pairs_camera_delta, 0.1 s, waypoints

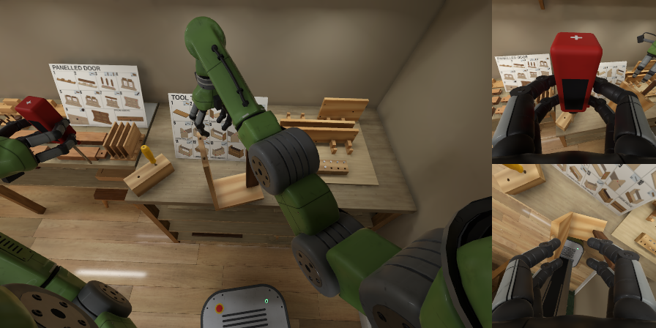R -100 -115 679, -6 58 81, 86 -37 34, 39, tips 19 -27 147, 18 28 146, -18 28 147, -18 -28 147. L -429 -79 508, 20 -57 80, 98 18 -12, 35, tips 19 25 146, 18 -25 145, -18 -25 145, -18 25 146. Base. Camera 1665, 0 -55 -83

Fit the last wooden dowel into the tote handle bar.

R: position x=+47 y=-41 z=+42 rotation rx=+0.5 ry=-0.3 rz=+2.1 grip=+1 thumb thumb_x=+0 thumb_y=+0 thumb_z=+0 index index_x=+0 index_y=+0 index_z=+0 middle middle_x=+0 middle_y=+0 middle_z=+0 ring ring_x=+0 ring_y=+0 ring_z=+0 | L: position x=+0 y=+1 z=-1 rotation rx=+0.0 ry=+0.3 rz=+0.8 grip=-15 thumb thumb_x=+0 thumb_y=-37 thumb_z=-18 index index_x=-3 index_y=+51 index_z=-34 middle middle_x=-4 middle_y=+50 middle_z=-31 ring ring_x=-4 ring_y=-50 ring_z=-30 | base forward=+0 left=+0 turn_left=+0.0
